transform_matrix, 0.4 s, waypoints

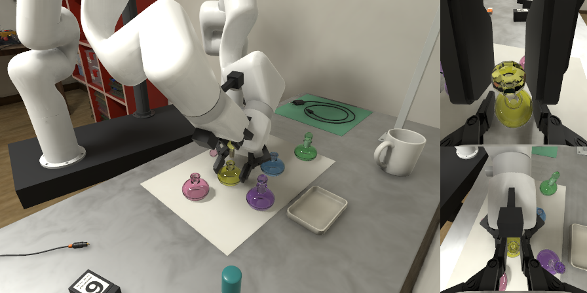R 517 -47 120, -27 61 -74, 91 40 0, 21. L 508 -32 29, 34 -77 -53, -91 -41 0, 58. Camera 917 -375 401, -69 52 -51, 60 80 1
right matrix: -0.301 0.915 -0.269 0.517 0.679 0.404 0.613 -0.047 0.670 0.002 -0.743 0.120; gripper: 0.021
left matrix: 0.215 -0.914 0.344 0.508 -0.485 -0.406 -0.774 -0.032 0.847 -0.001 -0.531 0.029; gripper: 0.058

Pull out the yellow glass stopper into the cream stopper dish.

right matrix: -0.075 0.994 -0.074 0.666 0.875 0.101 0.474 0.001 0.479 -0.029 -0.877 0.108; gripper: 0.012
left matrix: 0.216 -0.913 0.346 0.508 -0.485 -0.408 -0.774 -0.032 0.848 -0.001 -0.531 0.029; gripper: 0.048
